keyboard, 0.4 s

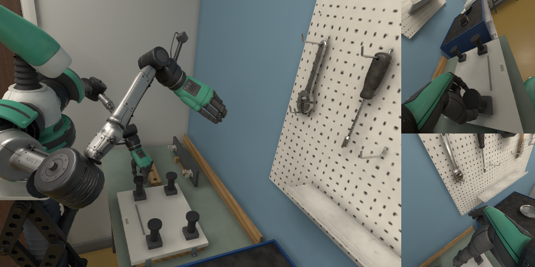R 47 277 775, 25 67 70, 89 13 -44, 96, tips 15 -12 123, 21 106 124, 4 106 125, -13 107 122, -28 104 102. L -192 746 1012, -1 100 1, -77 -1 63, 31, tips 16 -15 124, 15 -77 125, 6 -43 66, -9 -40 59, -21 -40 53. Base. Camera 852, 5 44 90, 99 -11 0

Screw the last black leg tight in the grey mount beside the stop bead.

L> a1 f1 e34 x15 middle 0 0 -1 ring 0 -1 0 little 0 -1 -1
